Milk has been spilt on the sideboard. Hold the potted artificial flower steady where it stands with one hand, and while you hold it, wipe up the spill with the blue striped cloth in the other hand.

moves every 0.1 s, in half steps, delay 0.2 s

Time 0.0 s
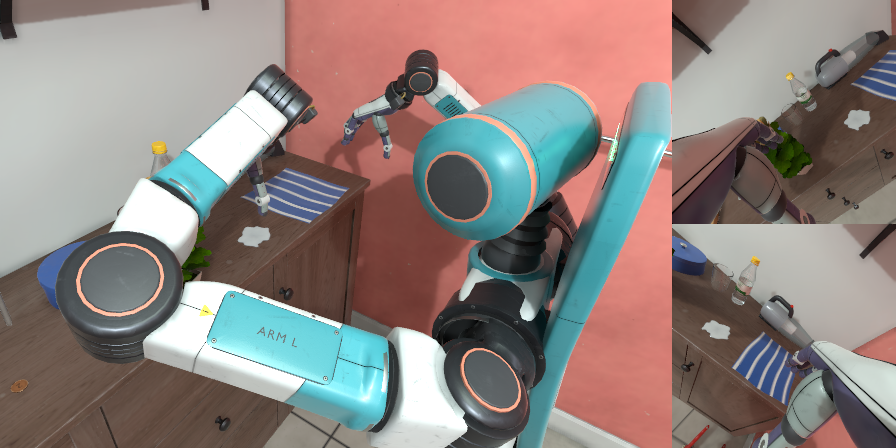C534 R523610498500600500415500552093t515490622i521603619m504605623r487605619l472601598e610610485 L462597412500600500585500447093t515510622i521397619m504395623r487394619l472398598e456572324

hold
R495500503 L501500490504500498500t500496500i500503501m500504500r500504500l500502501
R487504510 L501500474511498493500t500495501i500502501m500501500r500505500l500503502
R472508521 L497504445519498490500t500481503i500509503m500505501
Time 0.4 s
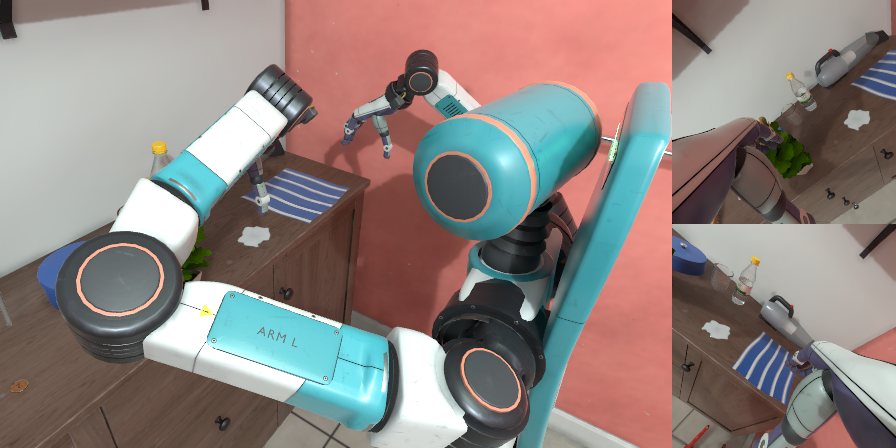C534 R522610498500600500415500552093t515490622i521603619m504605623r487605619l472601598e610610485 L463597411501600501585500447093t515509622i521397619m504396623r488395620l472399599e456573322

R454514532 L492508414526498488500t500499500i500501501m500502500r500501500l500501500
R446520538 L479516401531498485500t500495500i500503501m500503500l500501500
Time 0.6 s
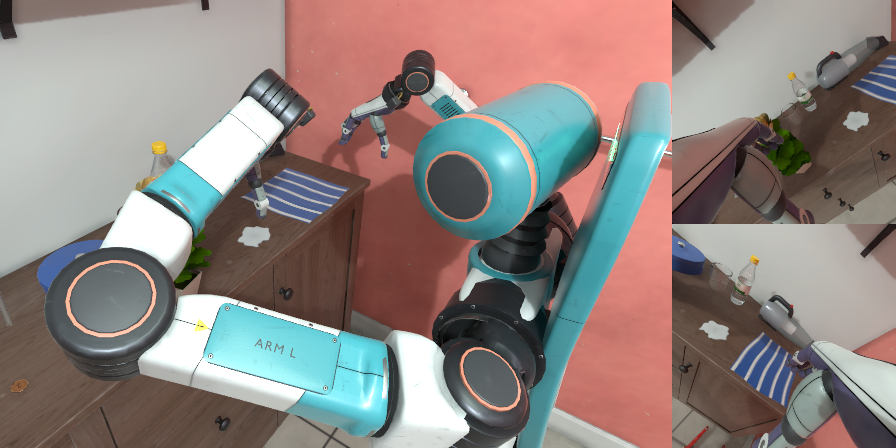C534 R519611501500600500415500552093t515490622i521603619m504605623r487605619l472601598e606612486 L462598406504600508586501448089t515503623i521400620m504397623r488399619l472401600e455576314

R445524540 L469526403533498483500t501484499i500508502m500506500
R447528541 L455536414530496483500t500502499i500501500m500500499e546560353
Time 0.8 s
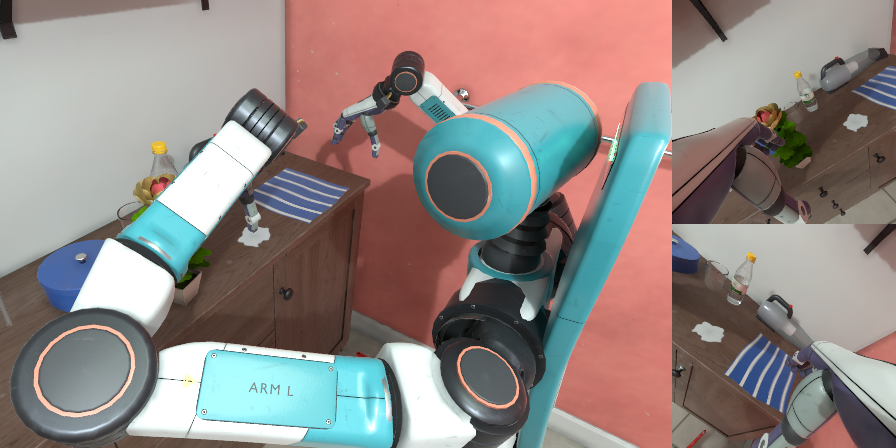C534 R513613505500600500415500552093t515490622i521603619m504605623r487605619l472601598e600614486 L460599395509597520586502449085t515501623i521402621m504400623r488399620l472401600e456583298

R447530541 L440546428530496483500t500509499i500497499m500499500
R448534540 L430554446530498483500
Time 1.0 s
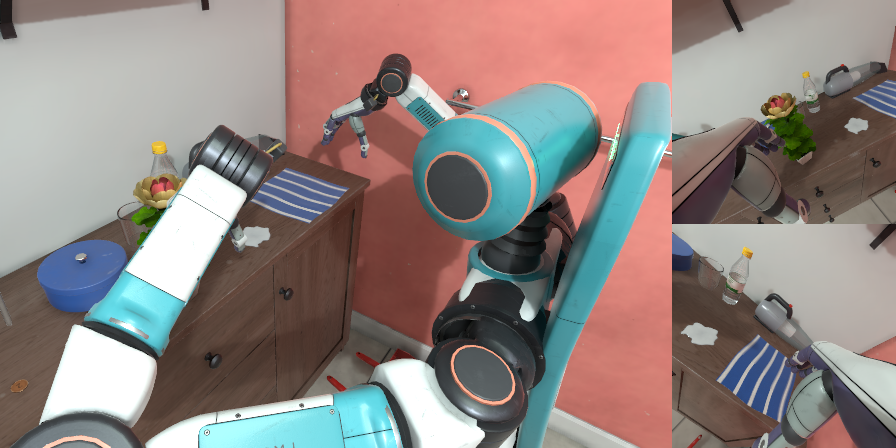C534 R507616509500600500415500552093t515490622i521603619m504605623r487605619l472602598e594616487 L456603386515594532587503451071t516491623i521407622m504403623r488399620l472402600e461590282

R449536538 L425560462531498485500t500507499m500499500
R452540538 L423562479531496485500
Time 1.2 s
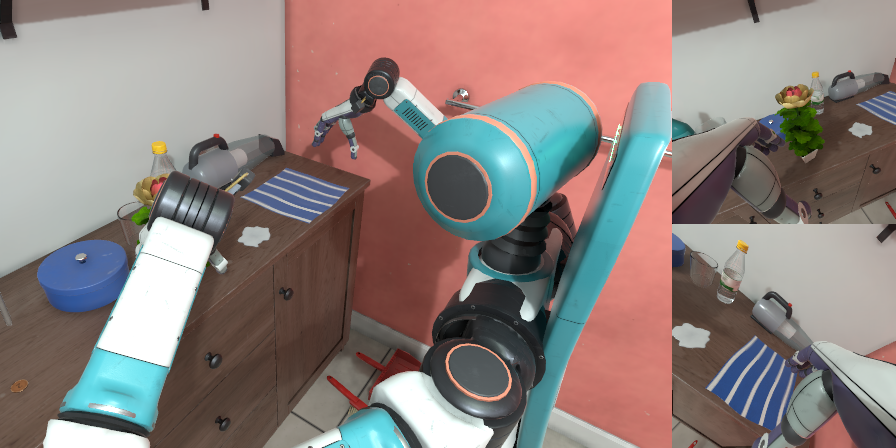C534 R501620514500600499415501552093t515490622i521603619m504605623r487605619l472602598e588617486 L448609380521588543587503452087t515503623i521402621m504400623r488399620l472402600e467595270

R453544536 L423566492531496485500i500499500
R455548535 L425572505533496483500
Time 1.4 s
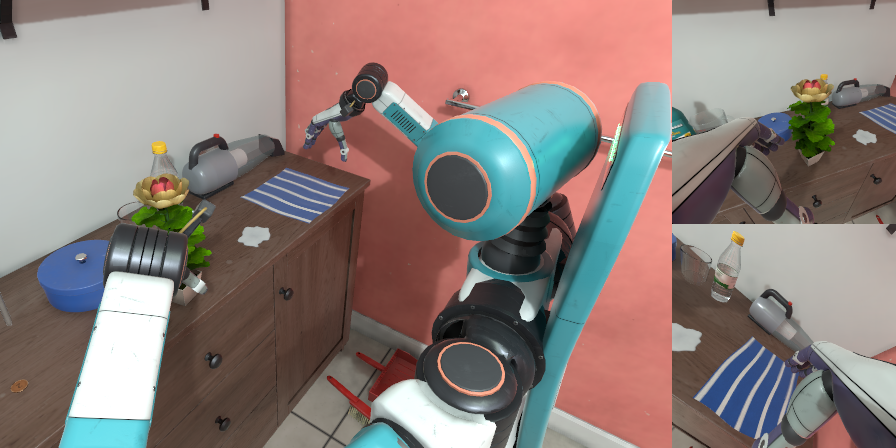C534 R496624518500600499415501552093t515490622i521603619m504605623r487605619l472602598e584619486 L440616378525581553588503453089t515505622i521401621m504400623r488399620l472402600e472599264

R459552533 L430574514531496485500
R461554530 L438576526531496485500
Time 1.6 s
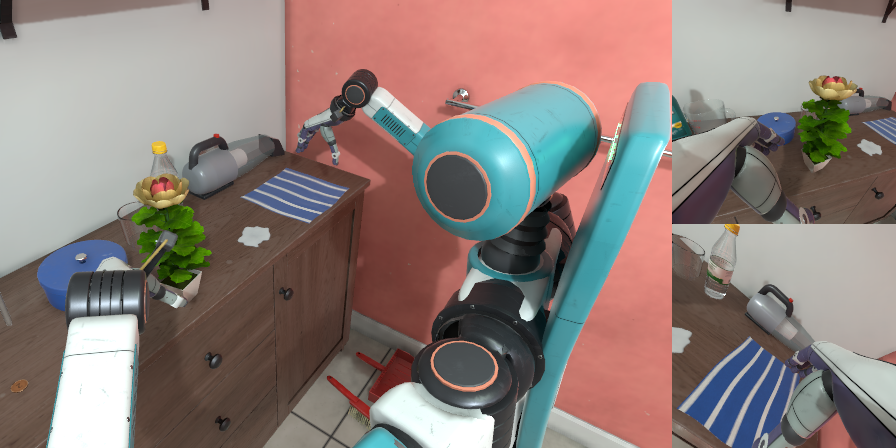C534 R491630522500600499415501552093t515490622i521603619m504605623r487605619l472602598e579620485 L431624379530572563589503454090t515505622i521401620m504400623r488399620l472402600e472602263

R465558528 L448578537531496485500
R472554524 L464574540531496485500
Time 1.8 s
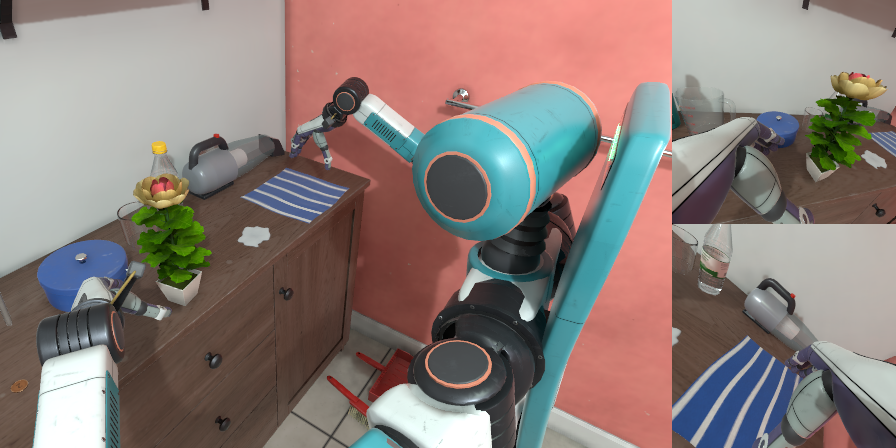C534 R486636526500600500415500552093t515490622i521603619m504605623r487605619l472602598e575622484 L424632382533562571590503456090t515505622i521401620m504400623r488399620l472402600e471606265

R479544516500502500500 L480562538531496485500
R487530510 L495544530527496486500
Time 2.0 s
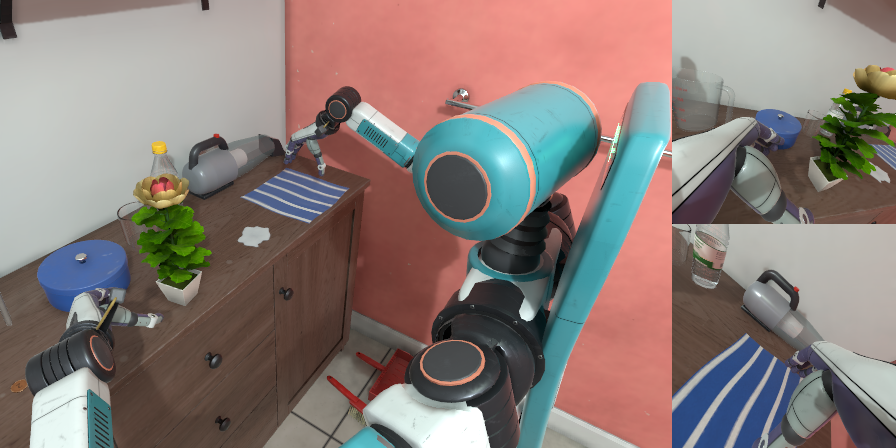C534 R483642528500600500415501552093t515490622i521603619m504605623r487605619l472602598e572624483 L420640386535551578590503457090t515505622i521401620m504400623r488399620l472402600e469613269

R492520506 L502528520522498490500e504546514
R497510503 L502514510514498493500e505528507
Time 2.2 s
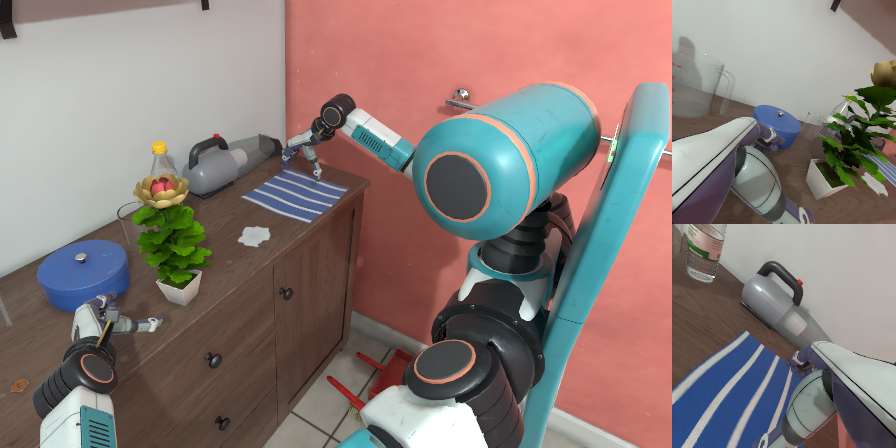C534 R481646530501600499415501553093t515490622i521603619m504605623r487605619l472602598e570624482 L419645390537540584591503459090t515505622i521401620m504400623r488399620l472402600e469620272

hold
hold
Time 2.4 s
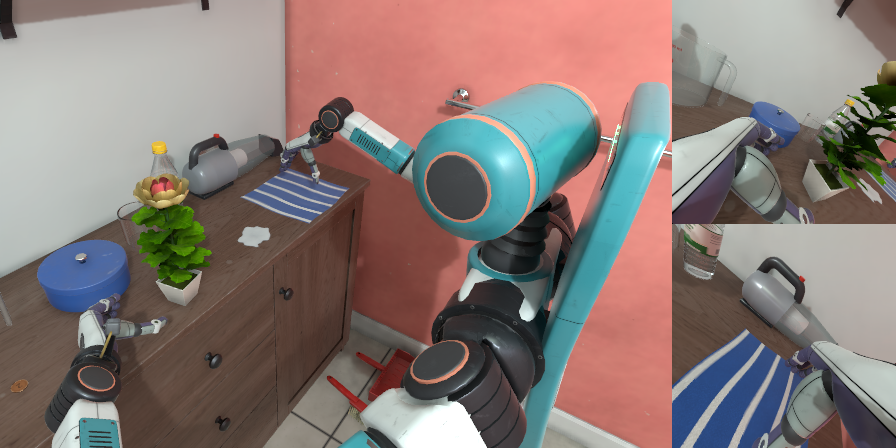C534 R480647530500600499415501553093t515490622i521603619m504605623r487605619l472602598e570625482 L419647391537534586591502460090t515505622i521401620m504400623r488399620l472402600e469623273

L503498500
hold
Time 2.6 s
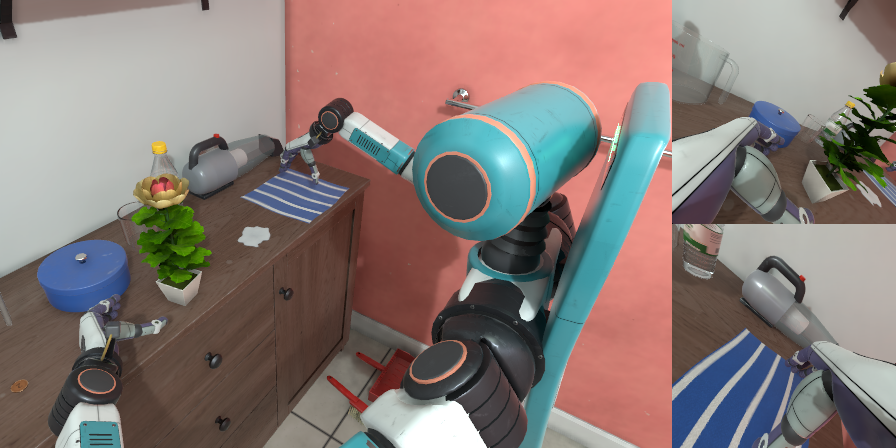C534 R481647530500600499415501553093t515490622i521603619m504605623r487605619l472602598e570625482 L419646391537534586592502460090t515505622i521401620m504400623r488399620l472402600e469623273

hold
hold
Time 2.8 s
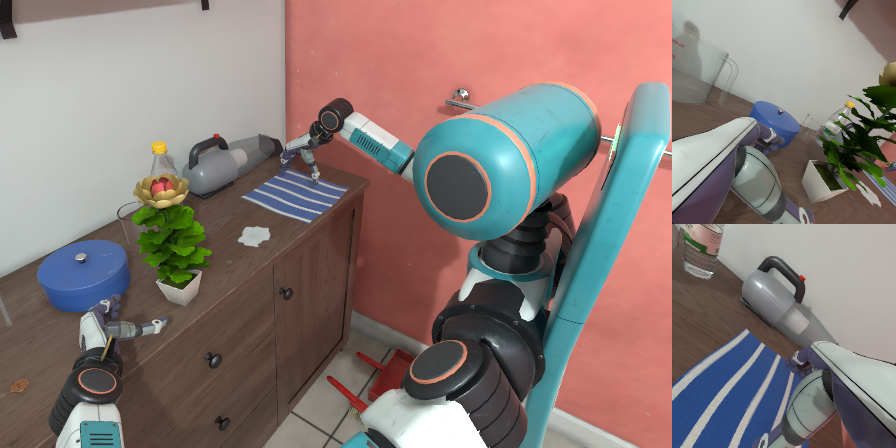C534 R481647530500600500415501553093t515490622i521603619m504605623r487605619l472602598e570625482 L419647391537534586592502460090t515505622i521401620m504400623r488399620l472402600e469623273

R501498498
hold
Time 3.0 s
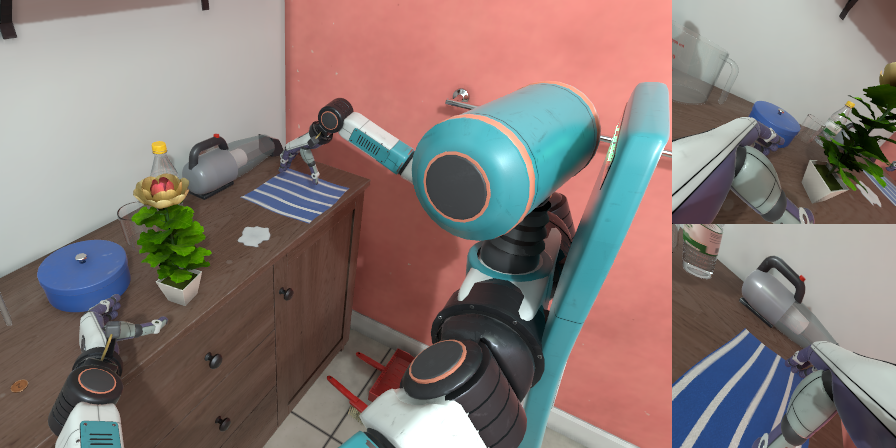C534 R480647530500600499415501553093t515490622i521603619m504605623r487605619l472602598e570625482 L419647391537534586591502460090t515505622i521401620m504400623r488399620l472402600e469623273

R501498498 L501498498
hold
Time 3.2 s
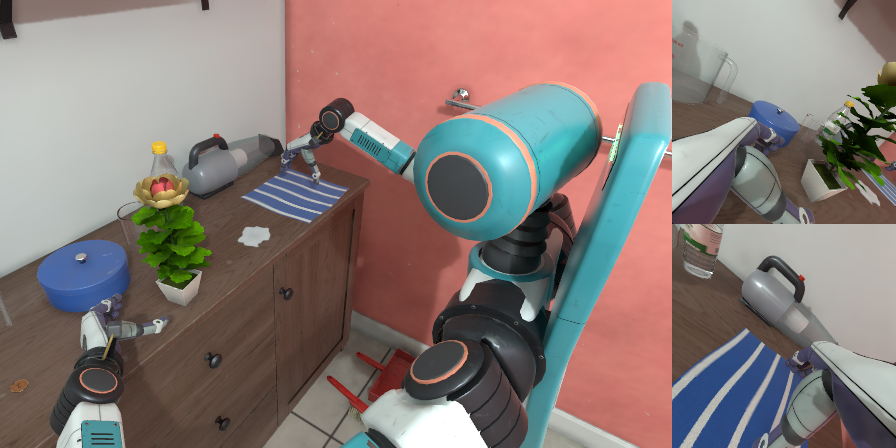C534 R481647530500600500415500553093t515490622i521603619m504605623r487605619l472602598e571625482 L420646391537534586591502459090t515505622i521401620m504400623r488399620l472402600e469623273

R500498500 L498498499
L499500502
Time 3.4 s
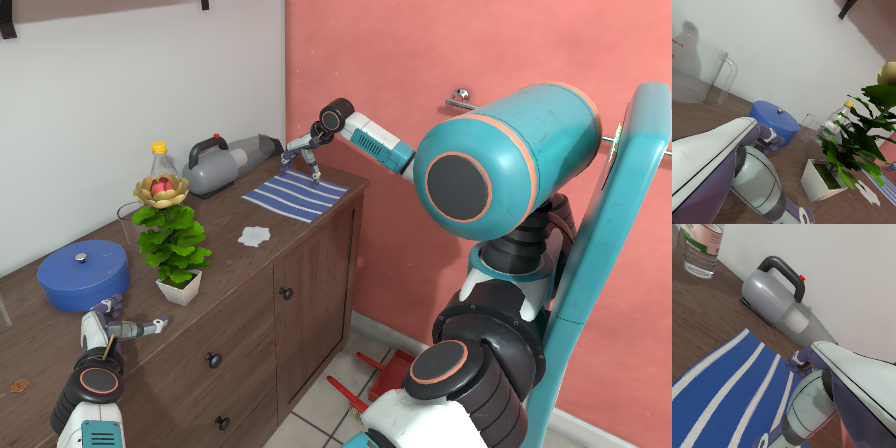C534 R481647530500600500415500553093t515490622i521603619m504605623r487605619l472602598e571625482 L420646391537534586591502460090t515505622i521401620m504400623r488399620l472402600e469623273

R498504499 L504506508
R503510500 L510510519
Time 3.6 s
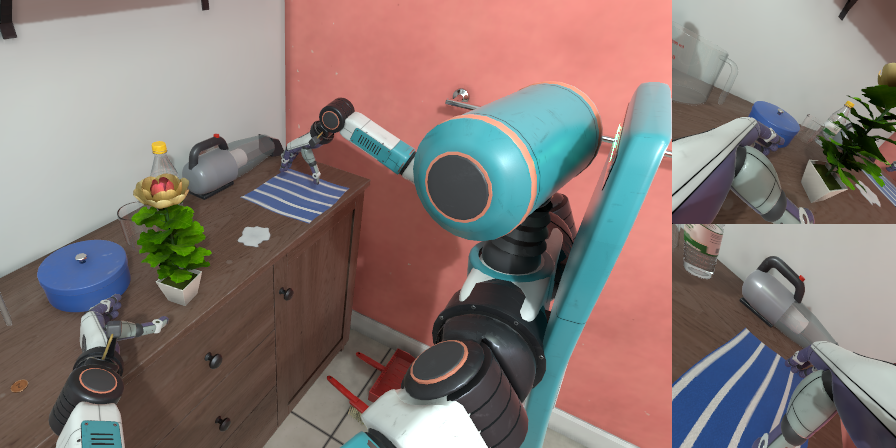C534 R481647530500600500415501553093t515490622i521603619m504605623r487605619l472602598e570625482 L419646391537534586592502460090t515505622i521401620m504400623r488399620l472402600e469623273

R503518500 L514518536
R502524501 L517522551
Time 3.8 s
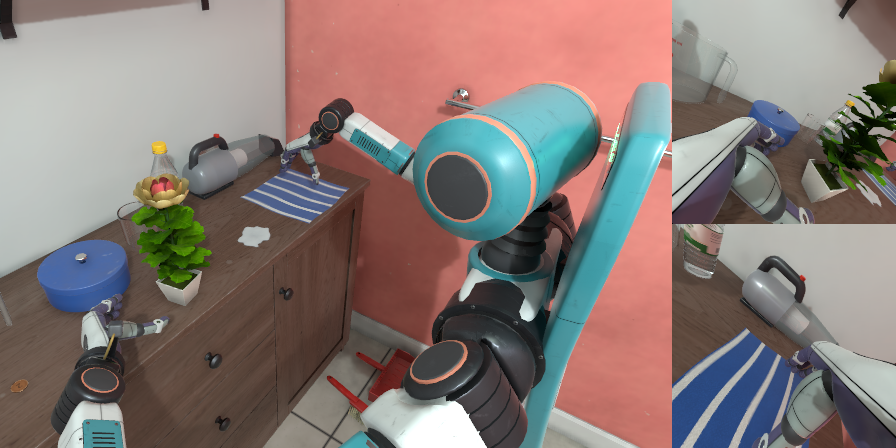C534 R481648530500600500415500553093t515490622i521603619m504605623r487605619l472602598e570625482 L420648393537534586591502460090t515505622i521401620m504400623r488399620l472402600e469624274

R500528500 L519518558
R500528500 L520512559
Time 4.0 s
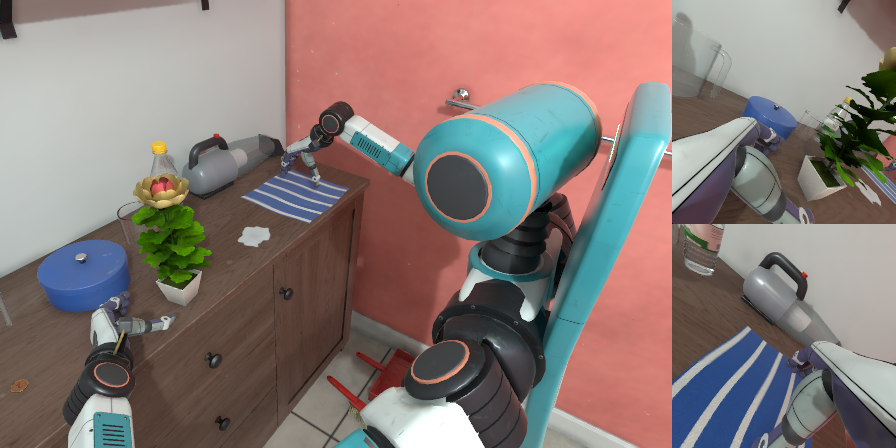C534 R481651530500600500415501553093t515490622i521603619m504605623r487605619l472602598e571627482 L422650399537534586591502460090t515505622i521401620m504400623r488399620l472402600e467625278

R501526498 L522506555
R501522498 L520502551
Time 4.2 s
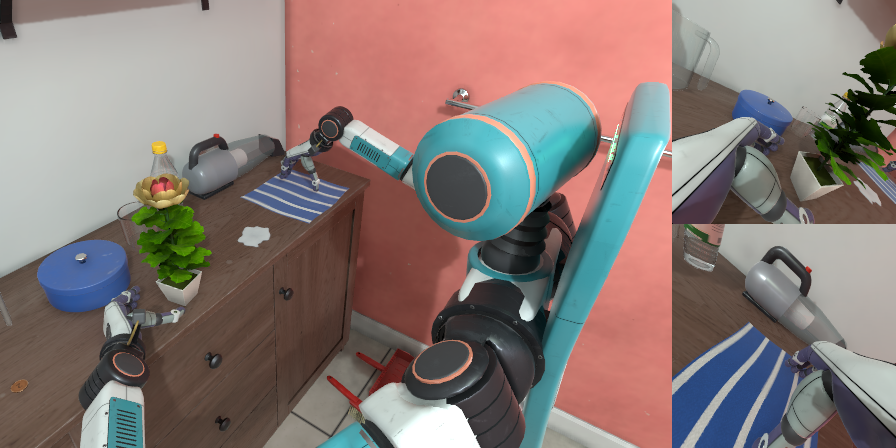C534 R481654530500600500415500553093t515490622i521603619m504605623r487605619l472602598e571628481 L424652406537534586591502460090t515505622i521401620m504400623r488399620l472402600e464623282

R500516500 L516500540
R500514500 L511500530t500499500i500502501m500502500r500502500l500498499
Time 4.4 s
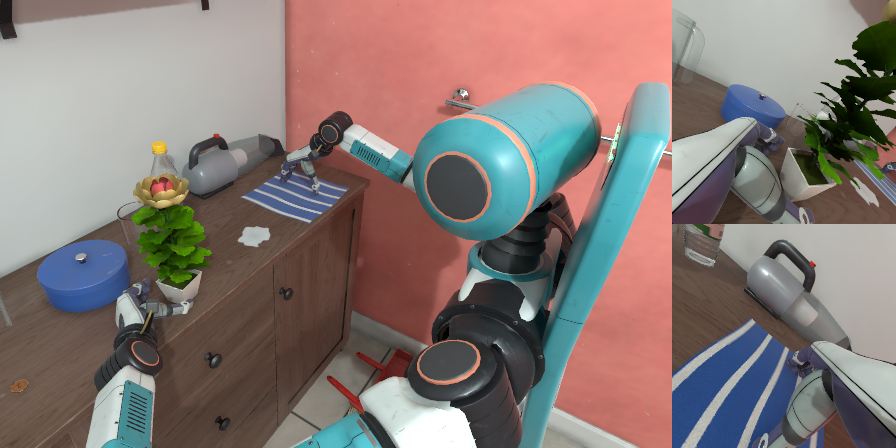C534 R481657530500600500415500553093t515490622i521603619m504605623r487605619l472602598e572629481 L427652412537534586591502460090t515505622i521401620m504400623r488399620l472402600e460619287

R501508498 L507500519t500496500i500504501m500505500r500504500l500499500
R501504498 L505498510i500505501m500505500r500504500
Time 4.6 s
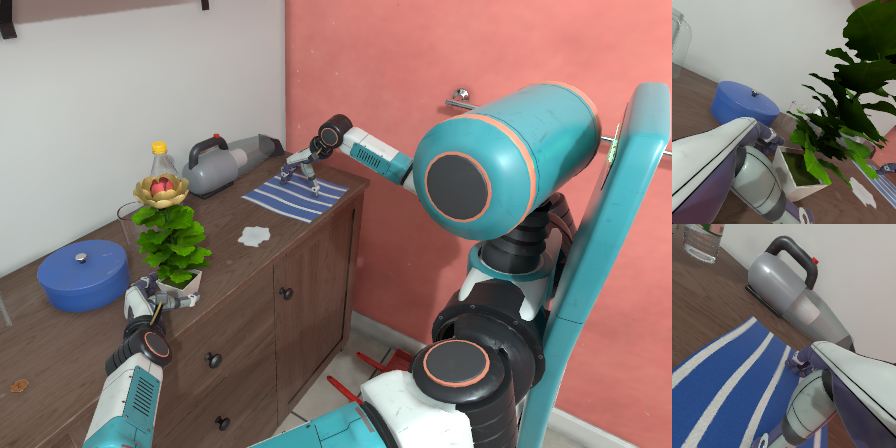C534 R481659530500600499415501553093t515490622i521603619m504605623r487605619l472602598e572630481 L428652415537534586591502460089t515505622i521401621m504400623r488399620l472402600e458615290

L502498504t500496500i500504501m500505500r500504500l500501501
Lt500496500i500501500m500505500r500504500
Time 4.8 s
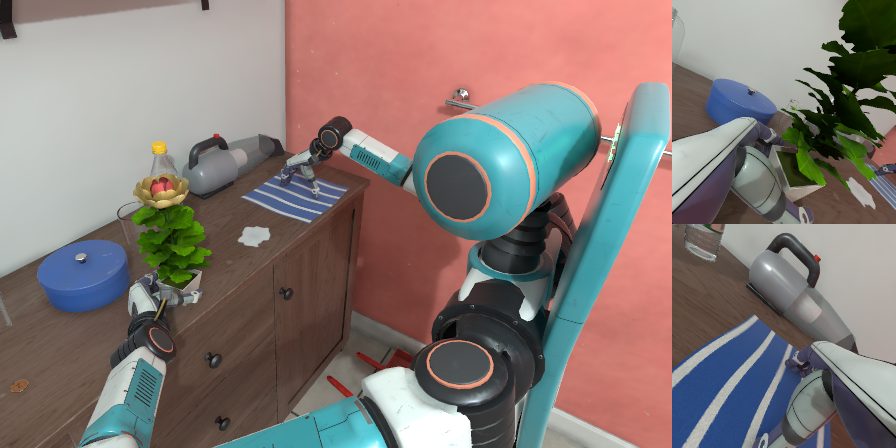C534 R481659530500600499415501553093t515490622i521603619m504605623r487605619l472602598e572630480 L428652416537534586592502460083t515502622i521405621m504404623r488403620l472401600e457613292

Lt500496500i500503501m500505500r500504500l500502501
Lt500496500i500506501m500505500r500504500l500503502
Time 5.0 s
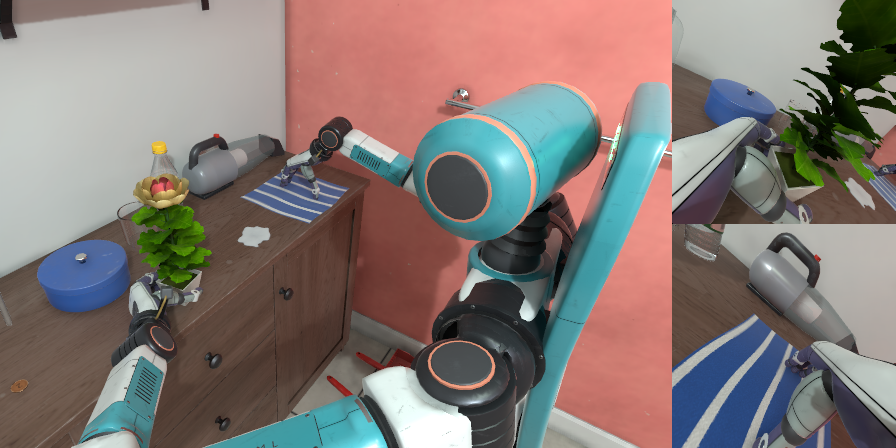C534 R481659530500600500415501553093t515490622i521603619m504605623r487605619l472602598e572630480 L428652417537534586592502460079t515500622i521406622m504407623r488405620l472402600e457613292

Lt500496500i500509501m500505500r500504500
Lt500496500i500509501m500505500r500504500l500502501
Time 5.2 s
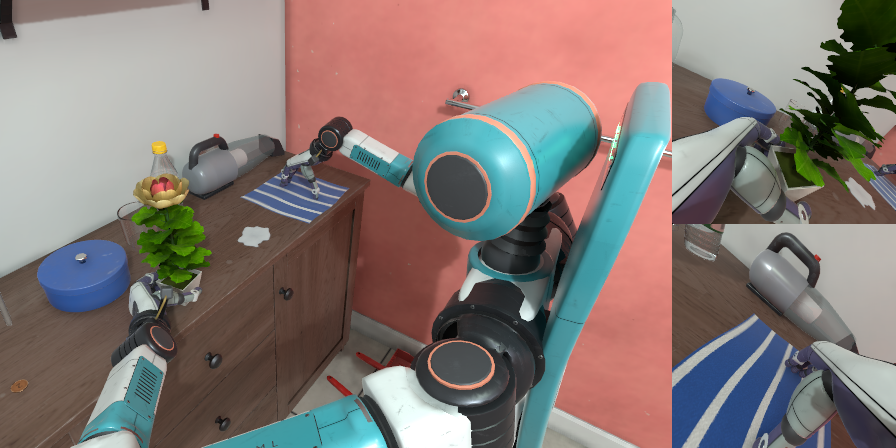C534 R481659530500600500415501553093t515490622i521603619m504605623r487605619l472602598e572630480 L428652417537534586591502460074t515498622i521409622m504410623r488407620l472403601e457613292

Li500507500m500505500r500504500l501503501
Lt500497500i500506500m500505500r500504500l501504502
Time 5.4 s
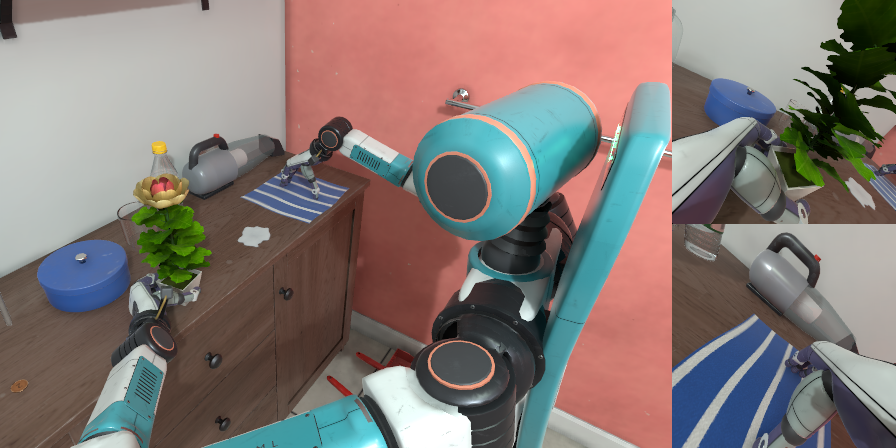C534 R481659530500600500415501553093t515490622i521603619m504605623r487605619l472602598e572630480 L428652417537534586591502460067t515496622i521415623m504413623r488410620l472405602e457613292

Lt500497500m500505500r500504500l500503501
Lt500497500i500506500m500505500r500504500
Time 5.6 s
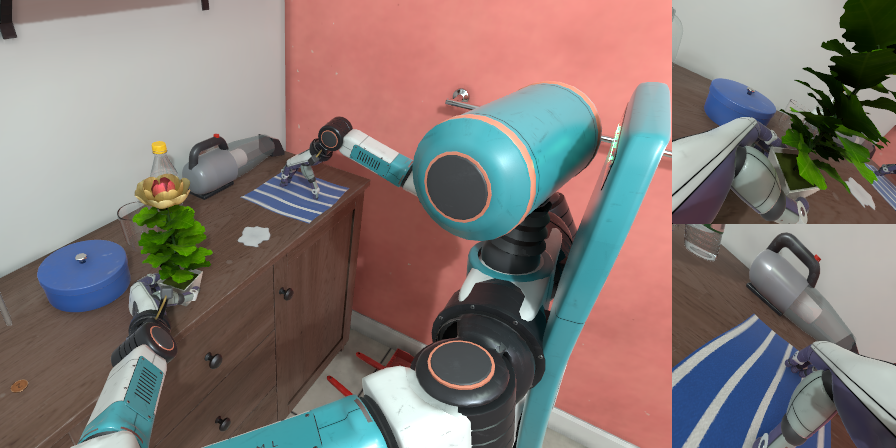C534 R481659530500600500415501553093t515490622i521603619m504605623r487605619l472602598e572630480 L428652417537534586591502460062t515494622i521418623m504416623r488412620l472407603e457613292

Lt500501500i500501500m500505500r500504500l500503501
Lm500505500r500504500l500504501
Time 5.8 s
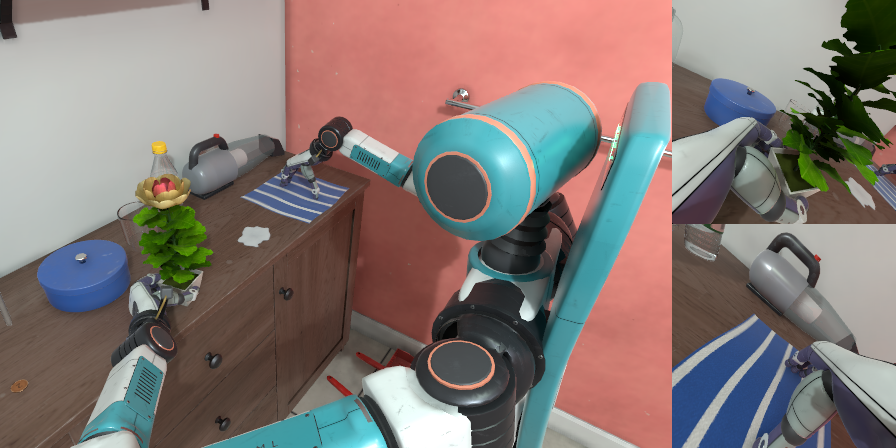C534 R481659530500600500415501553093t515490622i521603619m504605623r487605619l472602598e572630480 L428652417537534586591502460059t515493622i521420623m504419623r488415620l472408603e457613292

R500500500 Lm500505500r500505500
R500502500 Lm500505500r500505500l500501500
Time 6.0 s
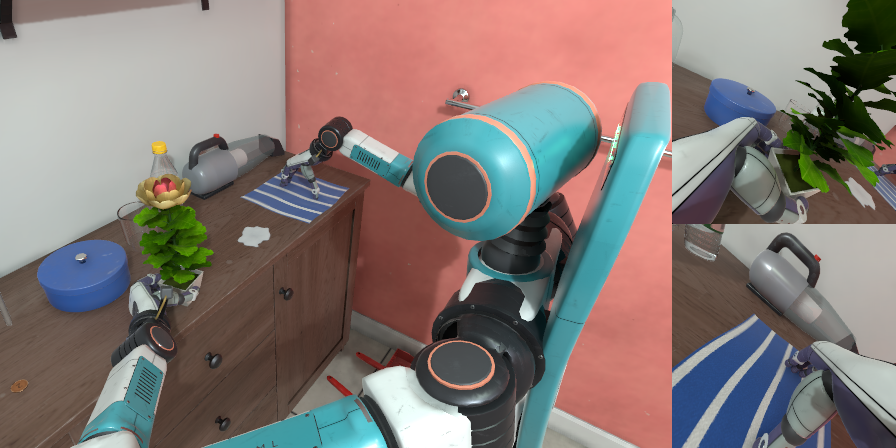C534 R481659530500600500415501553093t515490622i521603619m504605623r487605619l472602598e572630480 L428652417537534586591502460058t515494622i521420623m504422623r488417620l472411604e457613292

Rt500504500i500497501m500496500r500496500l500498501 Lm500505500r500505500l500498500
R500502500t500505500i500496501m500495500r500495500l500497502 Lt500495500i500502500m500500499r500506500l500499500
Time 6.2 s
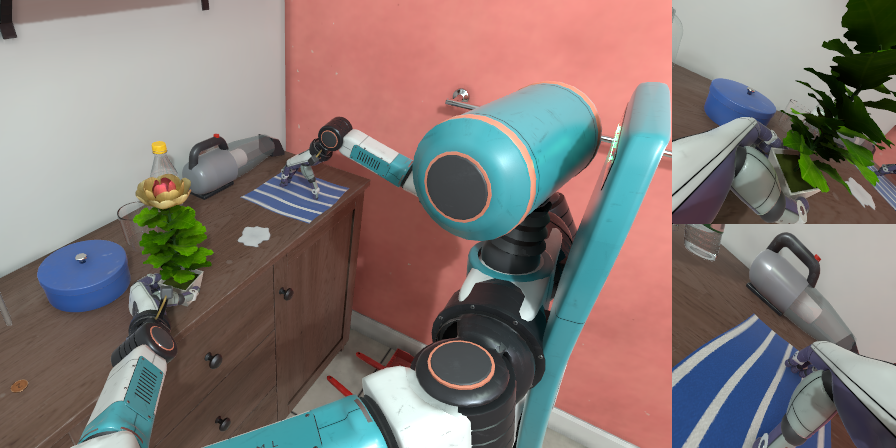C534 R481660530500600500415500553093t515490622i521603619m504605623r487605619l472602598e572630480 L428652417537534586591502460057t515494622i521420623m504425623r488420620l472412604e457613292

R500504500i500496501m500495500 Lt500490499i500505500m500500499r500506500l500503501
Rt500505500m500494500r500496500 Lt500486499i500507500m500502499l501507502
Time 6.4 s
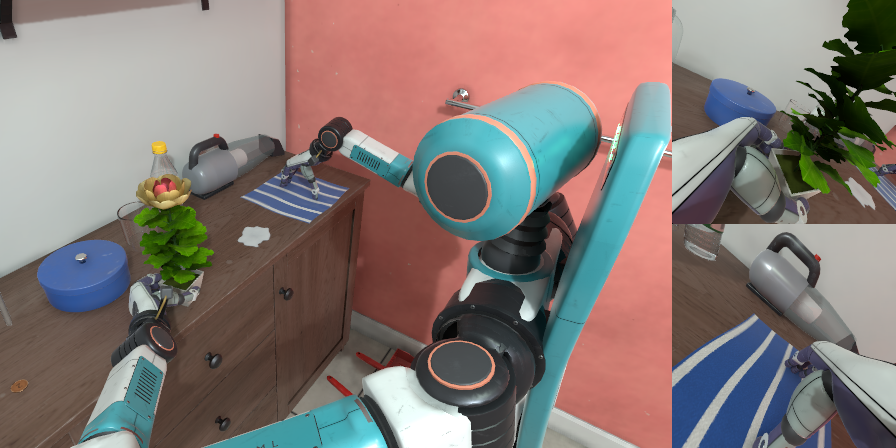C534 R481660530500600500415500553093t515493622i521601620m504603623r488602620l472600599e572630480 L428652417537534586591502460056t515494622i521420623m504425623r488423620l472411604e457613292

Rt500505500m500494500r500495500l500497501 Lt500489499m500505499l501510503
Rt500505500m500494500l500497502 Lt500491499i500509500m500506499l500511502
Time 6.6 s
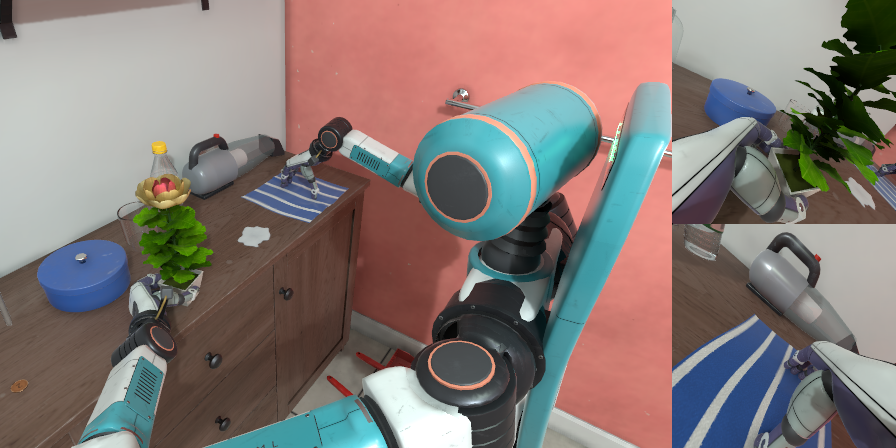C534 R481660530500600500415500553091t515495622i521599620m504601623r488600620l472599600e572630480 L428652417537534586591502460054t515490623i521419623m504423623r488427620l472414605e457613292

R501506498t500505500i500499500m500494500r500496500l500498501 Lr500503499l500509502
Rt500505500i500496501m500494500r500496500l500501500 Ll500505501
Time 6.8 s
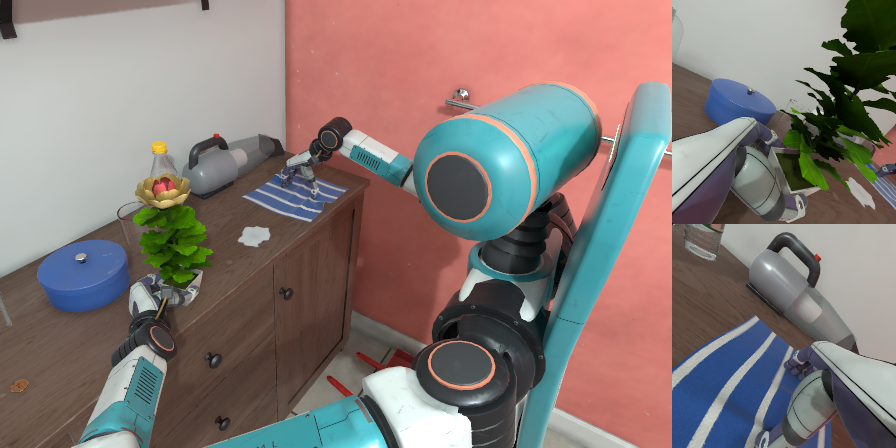C534 R481660530500600500415500553086t515497622i521599620m504597622r488596620l472596601e572630480 L428652417537534586591502460054t515490623i521419623m504424623r488427620l473421607e457613292

Rt500505500i500493502m500494500r500496500l500498501
Rt500505500i500490502m500494500r500496500l501497502 Lr500501500
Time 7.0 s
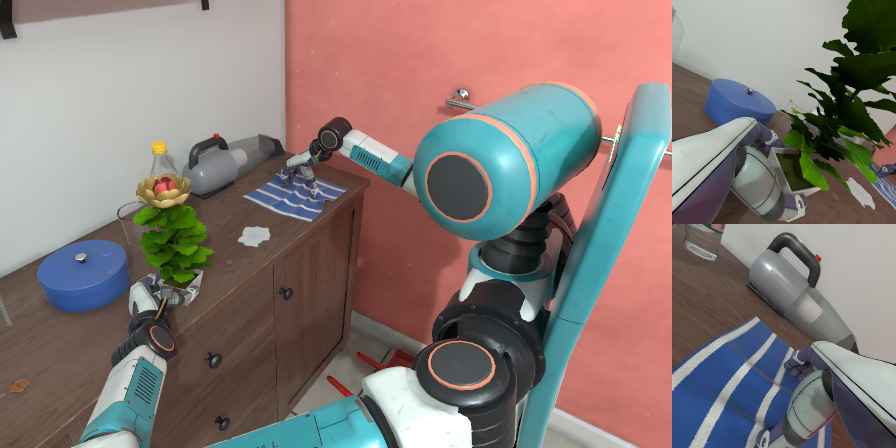C534 R481660530500600500415500553083t515499622i521598620m504595622r488594620l472596601e572630480 L428652417537534586591502460054t516491623i521420623m504424623r488428619l472425608e457613292

R500504500t500505501i500489502m500494501r500496500
Rt500505500i500489501m500494501r500496500l500496502
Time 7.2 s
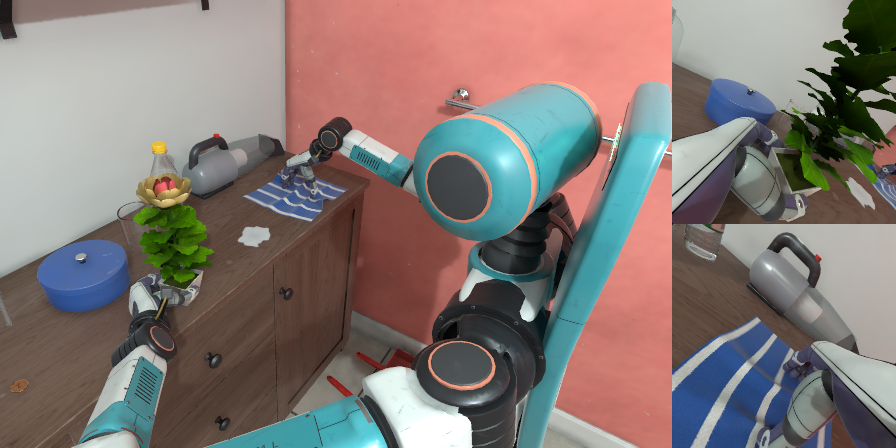C534 R481660530500600500415500553077t515501622i521592622m504592622r488592620l472594602e572630480 L428652417537534586591502460054t516491623i521420623m504424623r488428619l472426608e457613292

Ri500492500m500495500r500496500l500496502
Rt501504500m500495500r500496500l500496502
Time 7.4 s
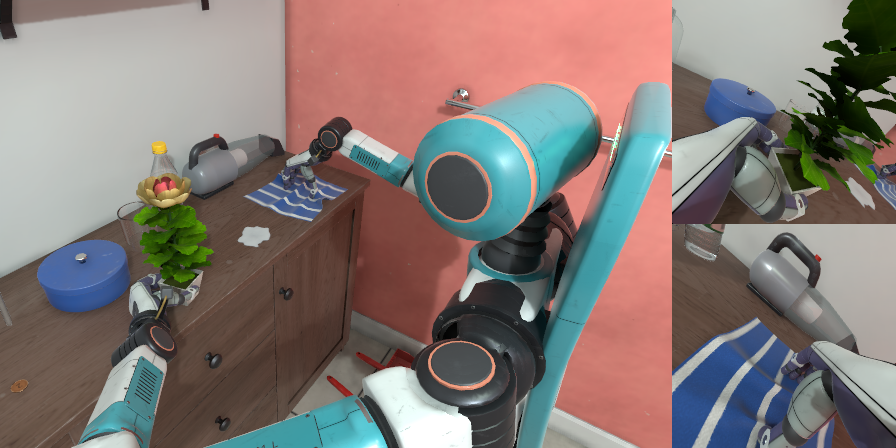C534 R481660530500600500415500553070t514502622i521585623m504589623r488589620l472593603e572630480 L428652417537534586591502460054t516490623i521420623m504424623r488427619l472426608e457613292

Rt501504500i500496500m500495500r500496500l500496501
Rt500505500i500494500m500495500r500496500l500496501
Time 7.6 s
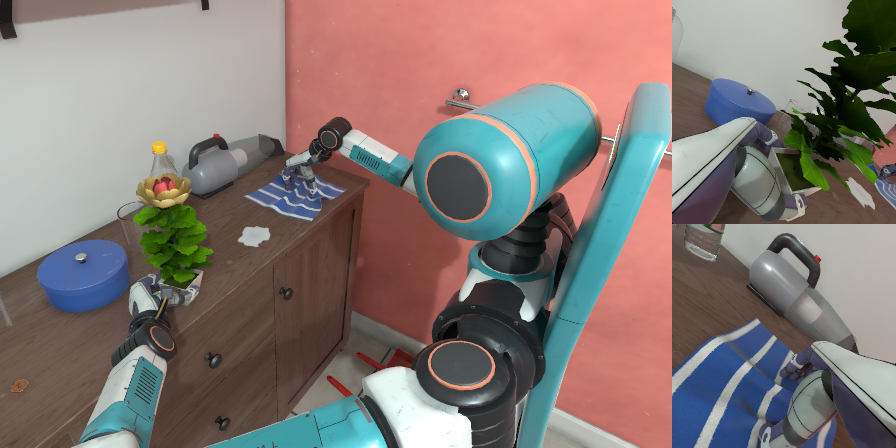C534 R480660530500600500415500553065t515504622i521581623m504587623r488587620l472590604e572630480 L428652417537534586591502460054t516490623i521420623m504424623r488427619l472426608e457613292

Rt500505500i500494500m500495500r500496500
Rt500505500i500495500m500495500r500495500l500501500
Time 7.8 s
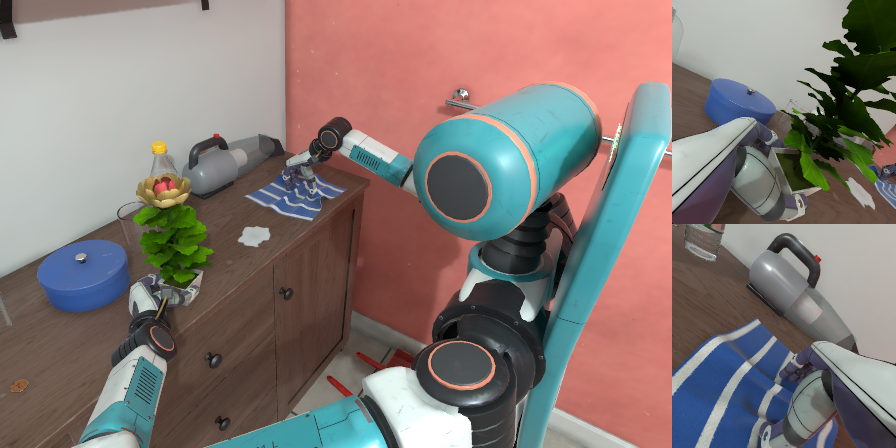C534 R481659530500600500415500553060t515507622i521578623m504585623r488584620l472587605e572630480 L428652417537534586591502460054t516490623i521420623m504424623r488427619l472426608e457613292

R502504501t500505500i500496500m500495500r500495500
Rt500505500i500496500m500495500r500495500l501500500
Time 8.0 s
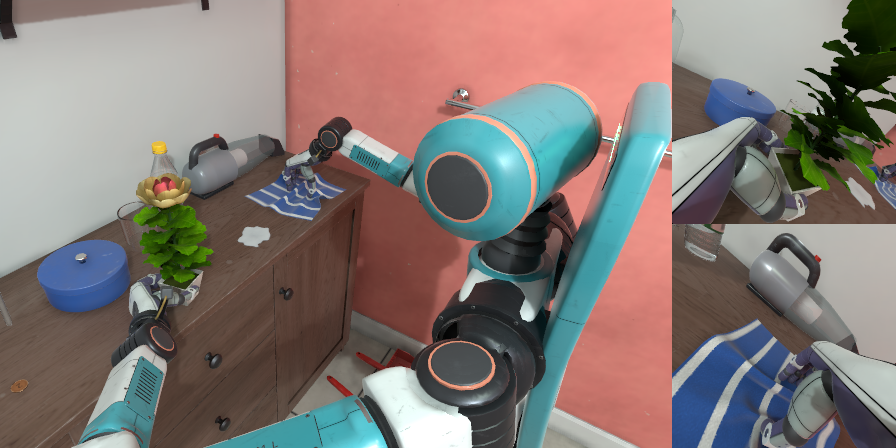C534 R481659530500600500415500553054t515509622i521574623m504582623r488582620l472586605e572630480 L428652417537534586591502460054t516490623i521420623m504424623r488427619l472426608e457613292

Rt500505500i500496500m500495500r500495500l500497501
Rt500505500i500496500m500495500r500495500
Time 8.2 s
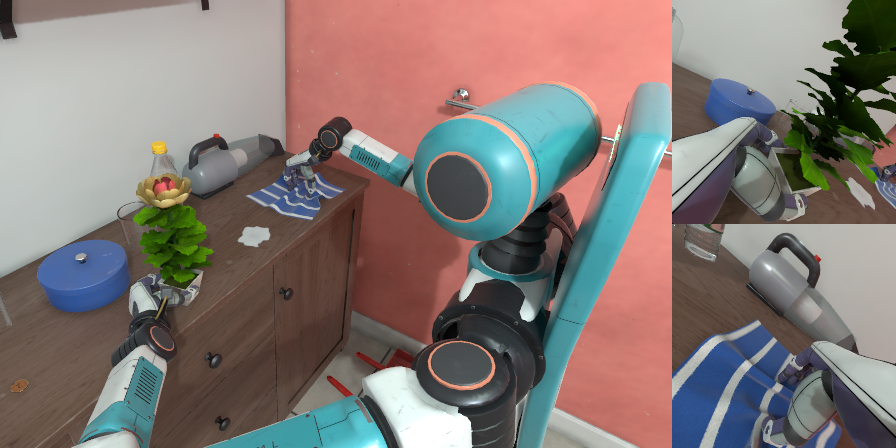C534 R481659530500600500415500553049t515512622i521572623m504579623r488578620l472587605e572630480 L428652417537534586591502460054t516490623i521420623m504424623r488427619l472426608e457613292

Rt500505500i500496500m500495500r500495500l500497501
Rt500505500i500496500m500495500r500494500l500496501
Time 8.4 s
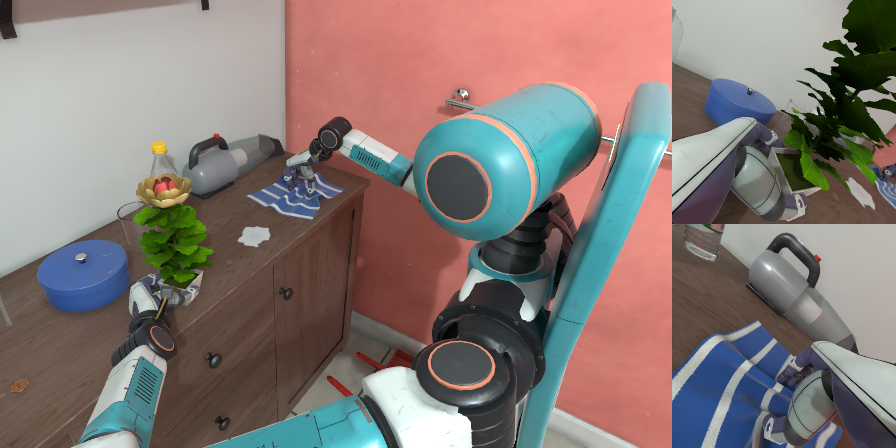C534 R481659530500600500415500553044t515514622i521569623m504576623r488575620l472585606e572630480 L428652417537534586591502460054t516490623i521420623m504424623r488427619l472426608e457613292

Rt500505500i500496500m500495500r500494500l500495501
Rt500505500i500496500m500496500r500494500 Lt499491498
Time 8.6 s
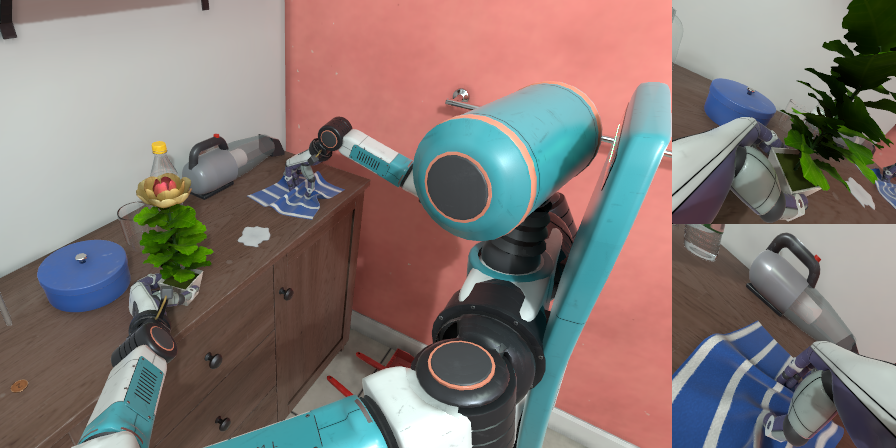C534 R481659530500600500415500553040t515516622i521567623m504573623r488572620l472583606e572630480 L428652417537534586591502460054t516490623i521420623m504424623r488427619l472426608e457613292

Rt500505500i500496500m500496500r500494500l500497501
Rt500506500i500495499m500496500r500494500
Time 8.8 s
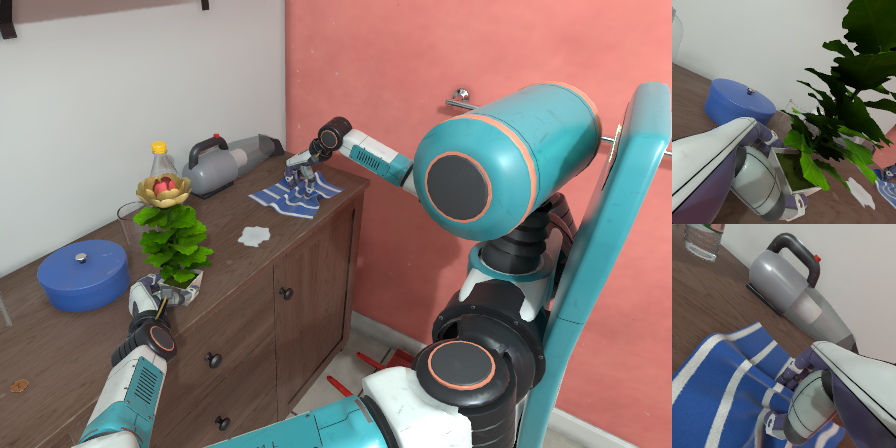C534 R481659530500600500415500553035t515518622i521564623m504571623r488568620l472580607e572630480 L428652417537534586591502460054t516490623i521420623m504424623r488427619l472426608e457613292

Rt500506500i500495499m500496500r500494500l501495501
Rt500506500m500496500r500494500
